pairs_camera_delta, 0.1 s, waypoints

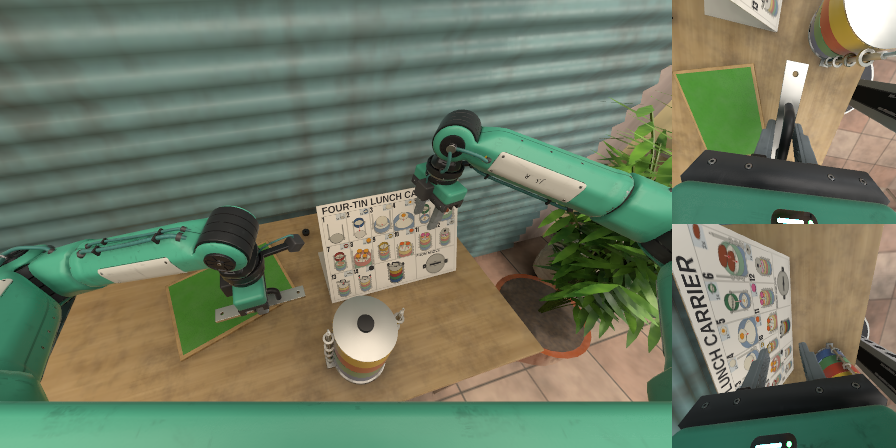R 214 -17 599, 0 67 74, 38 69 -62, 43. L -152 157 510, 0 66 75, 30 72 -63, 25. Base. Head 0 48. Camera 717, 0 -67 -74

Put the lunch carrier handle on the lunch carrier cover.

R: position x=+2 y=+0 z=+0 | L: position x=+125 y=-7 z=-48 rotation rx=-0.4 ry=-1.9 rz=-2.7 grip=-13 | base forward=+0 left=+0 turn_left=+0.0 | head pan=-0.6 tilt=-0.2
